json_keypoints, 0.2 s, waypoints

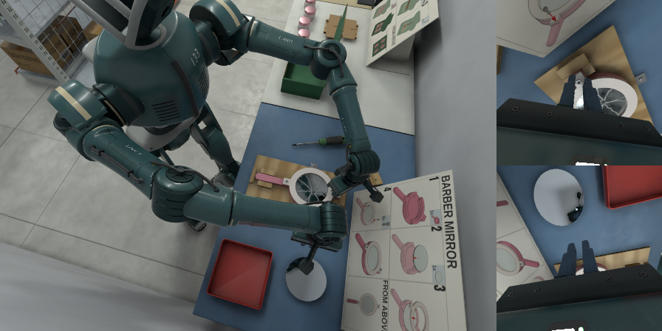R 599 -36 136, 0 0 -100, -90 -45 0, 12. L 582 186 48, 0 0 -100, -36 -93 0, 15. Base. Camera 565 -246 856, -30 34 -89, 75 66 1
{"right": {"points": [598.9, -35.9, 255.6, 613.1, -29.0, 135.6, 584.2, -43.4, 135.7]}, "left": {"points": [582.5, 186.9, 168.5, 576.0, 170.1, 48.5, 588.5, 202.7, 48.4]}, "base": [0.0, 0.0, 0.000]}

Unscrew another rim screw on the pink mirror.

{"right": {"points": [598.9, -35.8, 255.6, 613.0, -29.0, 135.5, 584.2, -43.3, 135.6]}, "left": {"points": [583.8, 187.3, 169.5, 580.4, 171.6, 49.5, 586.8, 201.9, 49.4]}, "base": [-0.1, 0.0, 0.000]}
